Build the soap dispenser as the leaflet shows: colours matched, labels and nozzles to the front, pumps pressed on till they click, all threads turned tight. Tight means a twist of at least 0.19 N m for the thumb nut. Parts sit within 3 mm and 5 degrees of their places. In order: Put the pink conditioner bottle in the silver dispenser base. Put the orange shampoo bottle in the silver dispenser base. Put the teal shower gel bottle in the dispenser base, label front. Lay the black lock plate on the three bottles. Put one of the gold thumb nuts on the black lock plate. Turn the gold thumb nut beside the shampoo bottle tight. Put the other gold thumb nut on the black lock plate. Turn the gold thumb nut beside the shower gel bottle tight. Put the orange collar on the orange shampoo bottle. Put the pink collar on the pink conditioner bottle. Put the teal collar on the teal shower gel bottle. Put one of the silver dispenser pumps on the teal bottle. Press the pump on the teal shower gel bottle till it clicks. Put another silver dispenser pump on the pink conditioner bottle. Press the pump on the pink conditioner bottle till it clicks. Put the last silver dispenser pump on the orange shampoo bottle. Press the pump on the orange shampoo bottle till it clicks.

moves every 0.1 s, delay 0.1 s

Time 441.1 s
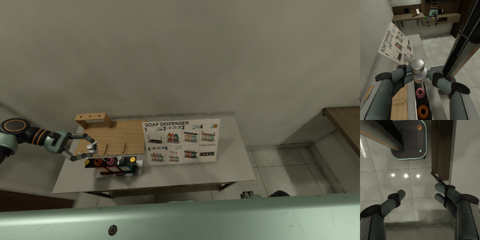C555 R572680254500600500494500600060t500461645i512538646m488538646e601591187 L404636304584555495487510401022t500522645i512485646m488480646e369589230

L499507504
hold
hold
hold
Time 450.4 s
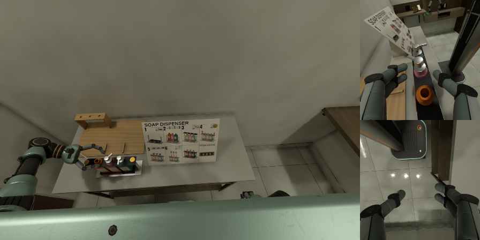C555 R572680254500600500494500600060t500461645i512538646m488538646e601591186 L394669306586551499489517402051t500535646i512467647m488466646e384606246

L493492500
hold
hold
hold
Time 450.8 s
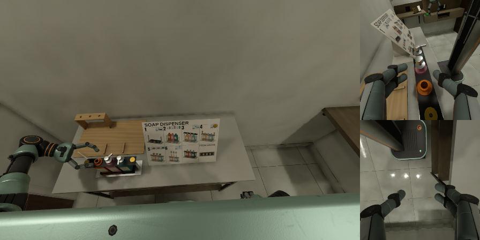C555 R572680254500600500494500600060t500461645i512538646m488538646e602591186 L390665306586551499488517402051t500535646i512467647m488466646e383604247

hold
hold
L502498499498497503500t500495500i500505500m500505500
L504496499495495507500
L506493498491491512500t500495500
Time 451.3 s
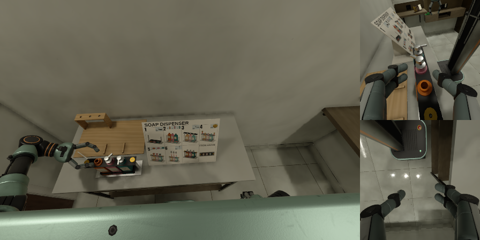C555 R572680254500600500494500600060t500461645i512538646m488538646e602591186 L391665306584554500490515402048t500533646i512468647m488468646e382604245

L509491498488488516500i500503499m500502500
L512489498486485520500
L515488498485482523500i500501500m500501500
L516487499485480523500
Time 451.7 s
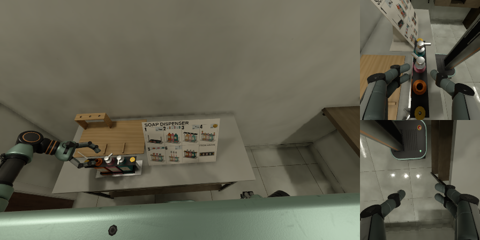C555 R572680254500600500494500600060t500461645i512538646m488538646e602591187 L394662306568573502507497400041t500530646i512472646m488471646e377600233

L516487499486478523500m500501500
L516487500487477524500
L517488499489476524500
L517489499491475524500
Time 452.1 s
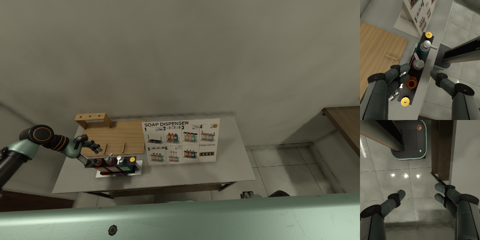C555 R572680254500600500494500600060t500461645i512538646m488538646e601591187 L400658305539592503539486409041t500529646i512472647m488472646e371593226

L515490499493475524500
L513496500495476523500
L511504501496481519500
L508510500497488512500
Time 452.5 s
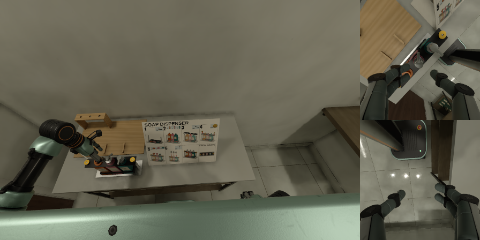C555 R572680254500600500494500600060t500461645i512538646m488538646e601591187 L404656305507600502570496429040t500529646i512472647m488472646e382605227

L504511499498494505500
L500508499
hold
hold
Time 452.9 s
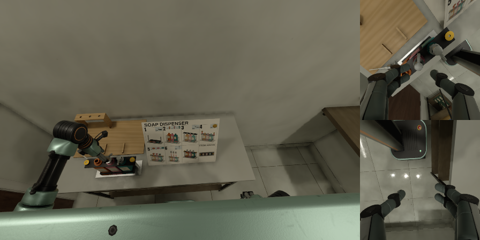C555 R572680254500600500494500600060t500461645i512538646m488538646e601591186 L405660305500600500576500435040t500529646i512472647m488472646e393615228

L500500499
hold
hold
hold
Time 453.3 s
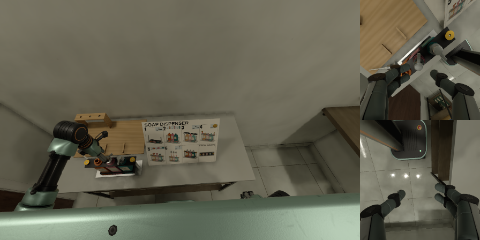C555 R572680254500600500494500600060t500461645i512538646m488538646e601591187 L406660305500600500576500435040t500529646i512472647m488472646e394615228

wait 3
L500499500
hold
hold
L500502500
L500506500500499500500
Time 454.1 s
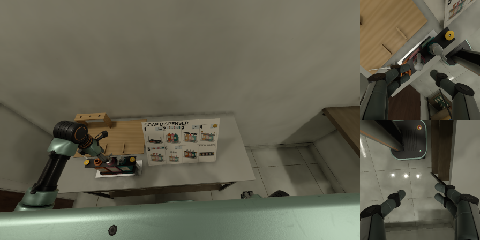C555 R572680254500600500494500600060t500461645i512538646m488538646e601591186 L405660305500600500576500435040t500529646i512472647m488472646e394615228

L500511500500498500500
L501514500500498500500
L501514500
L500513499
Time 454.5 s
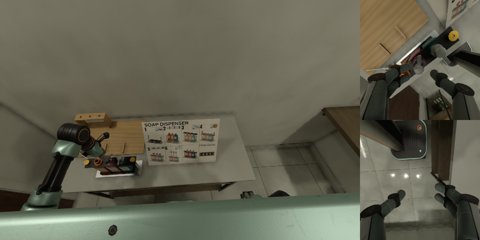C555 R572680254500600500494500600060t500461645i512538646m488538646e601591187 L406665306500600500577500436040t500529646i512472647m488472646e396617228

L500510499
L500506499
L500502500
hold
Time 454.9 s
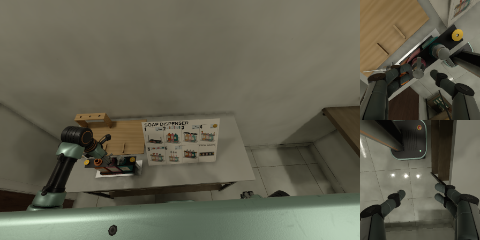C555 R572680254500600500494500600060t500461645i512538646m488538646e601591187 L406668305500600500577500436040t500529646i512472647m488472646e399618227

hold
Lt500495500i500505500m500504500
Lm500505500
Lt500495500i500506500
Lt500495500i500506500m500505500
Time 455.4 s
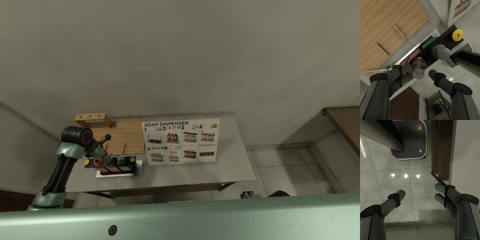C555 R572680254500600500494500600060t500461645i512538646m488538646e601591187 L406668306500600500577500436033t500525646i512476647m488475646e399618227

Lt500495500i500506500m500505500
Lt500495500i500506500
Lt500495500i500506500m500505500
Lt500495500i500506500m500504500
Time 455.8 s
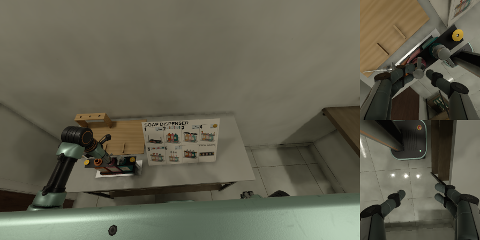C555 R572680254500600500494500600060t500461645i512538646m488538646e601591187 L406668306500600500577500436021t500520646i512483647m488480646e399618227

Lt500495500i500506500m500504500
Lt500499500i500502500m500505500
Lt500495498i500504498m500503499
Lt500486494i500512495m500510496
Lt500477489i500518492m500515493
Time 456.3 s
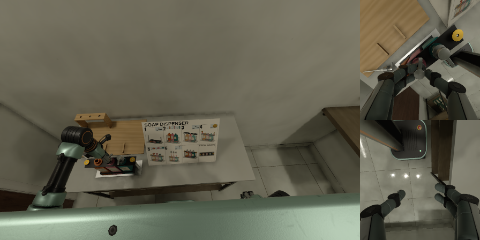C555 R572680254500600500494500600060t500461645i512538646m488538646e601591187 L406668306500600500577500436016t500517646i512486647m488483647e399618227

Lt500482492i500514494m500512495
Lm500513495
hold
hold
L500500499500516500500
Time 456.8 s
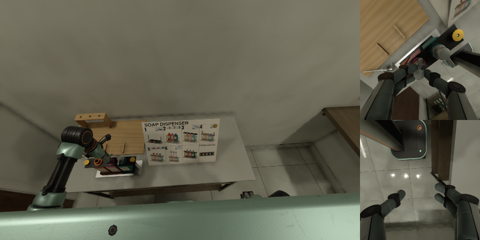C555 R572680254500600500494500600060t500461645i512538646m488538646e601591186 L406668306500600500577500436012t500515645i512487646m488484646e399618227

L500500499500533500500
L500499499500541500500
L500499499500541500500t500480491i500516493m500515494
L500499499500542500500t500478489i500517492m500517493
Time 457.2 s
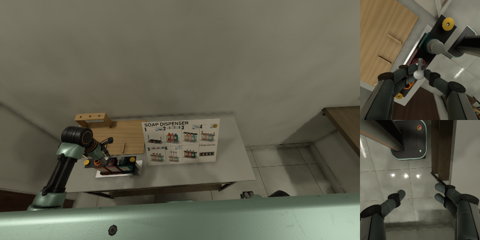C555 R572680254500600500494500600060t500461645i512538646m488538646e601591187 L406668305500600500549500413012t500515645i512487646m488484646e399618227

L500499499500542500500t500476487i500519491m500518492
L499499499500542500500t500476488
L499500499500542500500m500519492
L499500499500542500500
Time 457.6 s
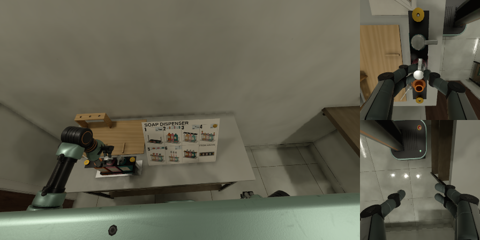C555 R572680254500600500494500600060t500461645i512538646m488538646e601591186 L405668305500600500493500400012t500514645i512487646m488484646e398618227

L500499499500542500500
L500499499500542500500
L499499499500542500500
L499499500500541500500
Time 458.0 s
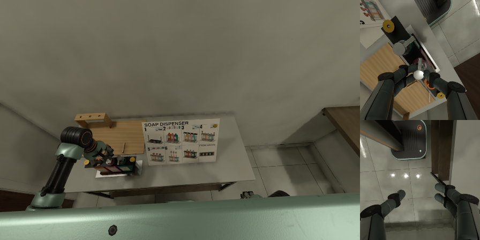C555 R572680254500600500494500600060t500461645i512538646m488538646e601591187 L405668305500600500438500421012t500514645i512487646m488484646e398618226

L499499500500541500500
L500500500500542500500
L500500500500539500500
L500499500500525500500
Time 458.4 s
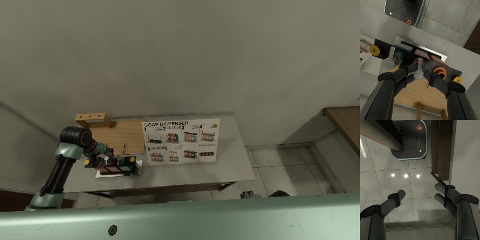C555 R572680254500600500494500600060t500461645i512538646m488538646e601591187 L405668305500600500405500469012t500514645i512487646m488484646e398618226

L500499499t500479490i500517492m500517493
Lt500484493i500514495m500513495
hold
hold
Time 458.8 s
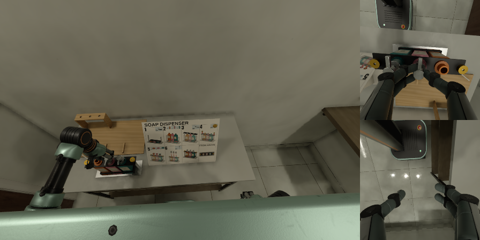C555 R572680254500600500494500600060t500461645i512538646m488538646e601591186 L405668305500600500400500491012t500515645i512487646m488484646e398618226

L500500500i500514494
L500502500
L500504500
L500505499t500482492i500515494m500514495
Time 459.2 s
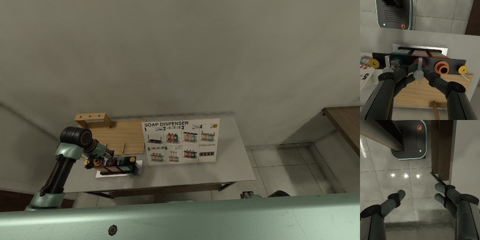C555 R572680254500600500494500600060t500461645i512538646m488538646e601591187 L405669305500600500400500490012t500515645i512487647m488484646e398618226

L500507499t500480491i500516493m500516494
L500509499499500500500t500478489i500518492m500518493
L499500501500500500500t500477488i500519491m500519492
L499500500t500476488m500518493
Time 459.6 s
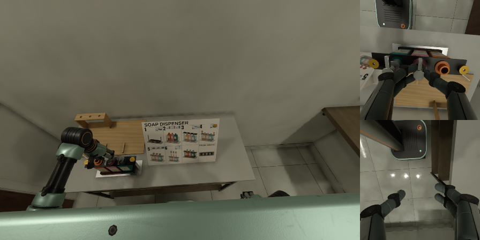C555 R572680254500600500494500600060t500461645i512538646m488538646e601591187 L404669306500600501400500491012t500515645i512488646m488484646e398618227

L499501500
L500501499499500500500
hold
hold
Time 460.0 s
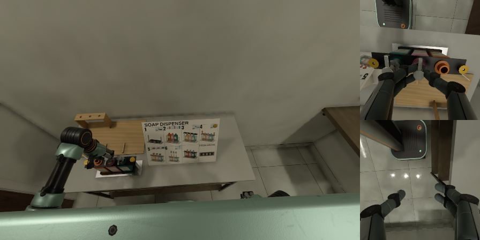C555 R572680254500600500494500600060t500461645i512538646m488538646e601591187 L405669305500600500400500491011t500515645i512488646m488484646e398618227

L500501499
L500500499
L500499499
L499498499
L500497499t500479490i500517493m500516494
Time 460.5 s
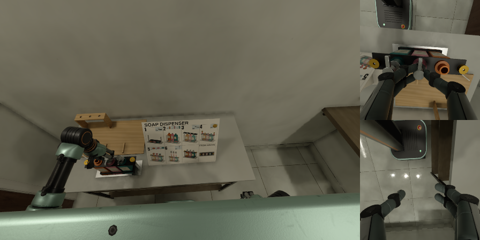C555 R572680254500600500494500600060t500461645i512538646m488538646e601591187 L405669305500600500400500491011t500515645i512488646m488484646e398618227

L500496500t500483492i500513494m500513495
L500499499
Li500514494
hold
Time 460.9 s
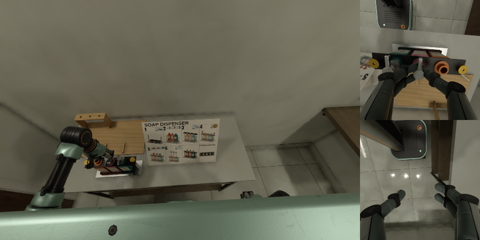C555 R572680254500600500494500600060t500461645i512538646m488538646e602591186 L405669305500600500400500491012t500515645i512487646m488484646e398618226

hold
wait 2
L501499500t500485494i500512495m500511496
Lt500494498i500505499m500505499
Lt500501500i500499500m500499500
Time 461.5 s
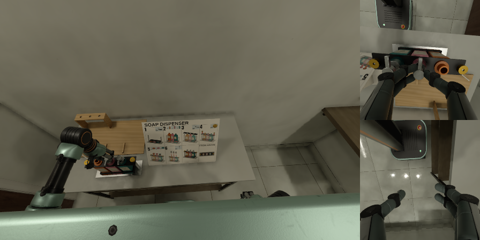C555 R572680254500600500494500600060t500461645i512538646m488538646e601591186 L405669305500600500400500491012t500515645i512487646m488484646e398618226

Lt500502500i500498500m500498500
Lt500503500i500497500m500497500
Lt500503500i500496500m500496500
Lt500508500i500489500m500491500
Lm500494500
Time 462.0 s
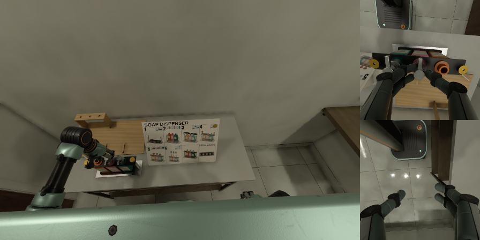C555 R572680254500600500494500600060t500461645i512538646m488538646e601591187 L405669305500600500400500491019t500519645i512484647m488481646e398618227

Li500493500
hold
Lt500502500i500498500m500499500
L500496499t500506500i500494500m500495500
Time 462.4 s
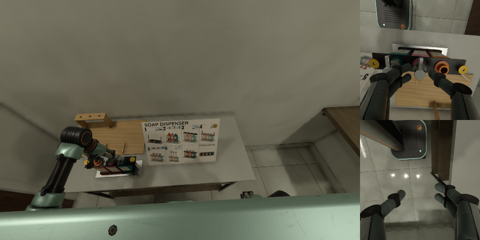C555 R572680254500600500494500600060t500461645i512538646m488538646e601591187 L405669305500600500400500491034t500526645i512475647m488475647e398618227

L500490499
L500482500
L500475500m500498500
L500476500
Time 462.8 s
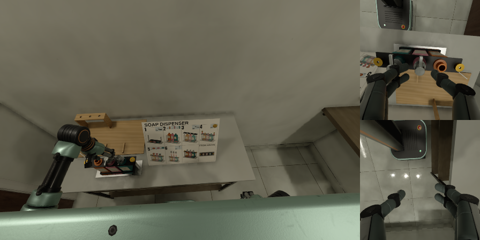C555 R572680254500600500494500600060t500461645i512538646m488538646e601591187 L405664305500600500400500491044t500531646i512470647m488470647e396617227

L500482499
L500490500
hold
hold
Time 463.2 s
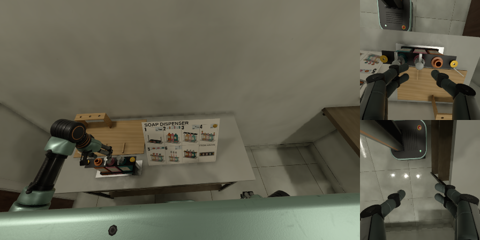C555 R572680254500600500494500600060t500461645i512538646m488538646e601591187 L405657305500600500400500491045t500531646i512469647m488470647e392614228

hold
L500499499
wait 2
L498500500500495500500t500498500i500502500m500502500
L496501500501488500500t500496499i500503499
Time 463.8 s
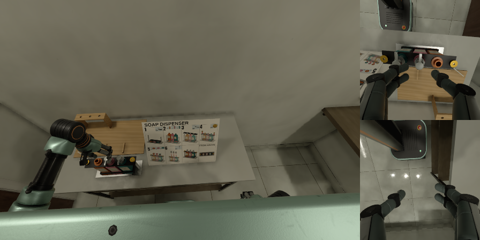C555 R572680254500600500494500600060t500461645i512538646m488538646e601591187 L405657305500600500400500491045t500531646i512469647m488470647e392614228

L492503501502478500500t500499500i500501500m500501500
L488505501502470500500i500501500
L486506502502465499500t500501500
L485506502503461499500
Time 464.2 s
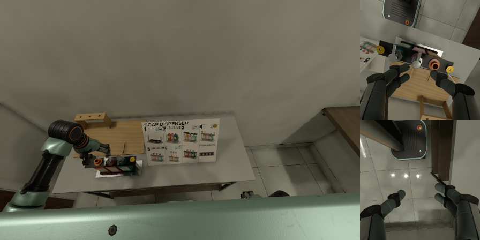C555 R572680254500600500494500600060t500461645i512538646m488538646e601591186 L401659306499600502407500464041t500530645i512471647m488471647e388612227

L485506502503461499500
L486506502503461499500
L486506502503461498500
L486505502503460498500
